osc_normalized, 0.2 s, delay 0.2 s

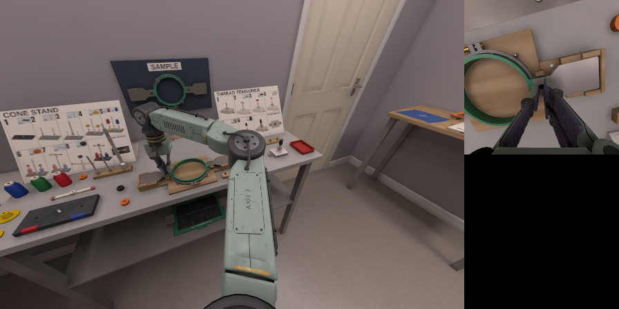R 712 345 38, 0 0 -100, -26 97 0, 8. Base. Camera 243 10 481, 80 9 -59, 11 -99 0

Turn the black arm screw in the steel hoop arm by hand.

[-0.012, -0.013, 0.000, 0.001, 0.001, -0.704, 0.90, 0.000, 0.000, 0.000]
